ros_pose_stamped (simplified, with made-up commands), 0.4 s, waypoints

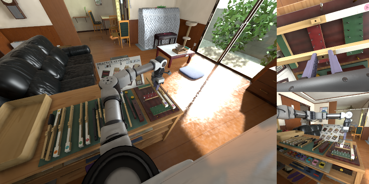R 709 -367 147, -1 0 -100, -100 1 1, 28. Base. Camera 245 -30 668, 65 -25 -72, -37 -93 0
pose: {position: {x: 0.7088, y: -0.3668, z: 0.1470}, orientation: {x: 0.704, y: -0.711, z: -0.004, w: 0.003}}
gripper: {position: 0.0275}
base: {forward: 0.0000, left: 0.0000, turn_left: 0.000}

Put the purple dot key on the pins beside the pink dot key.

pose: {position: {x: 0.7105, y: -0.4308, z: 0.1142}, orientation: {x: 0.703, y: -0.711, z: 0.001, w: 0.002}}
gripper: {position: 0.0000}
base: {forward: -0.0004, left: 0.0003, turn_left: 0.000}
